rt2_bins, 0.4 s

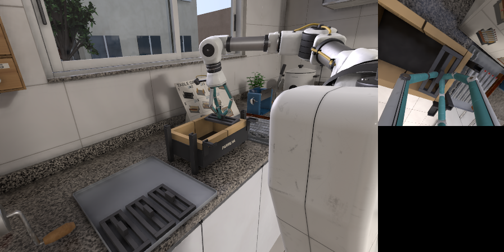R 572 -332 144, 2 -20 -98, 15 -97 20, 6, tips 0 -14 198, 4 5 197, -4 6 197. Base. Camera -32 274 421, 77 -54 -35, -59 -80 -7

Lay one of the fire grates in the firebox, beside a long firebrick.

0 128 127 93 128 128 128 248 128 128 128 128 128 128 128 128 128 128 128 128
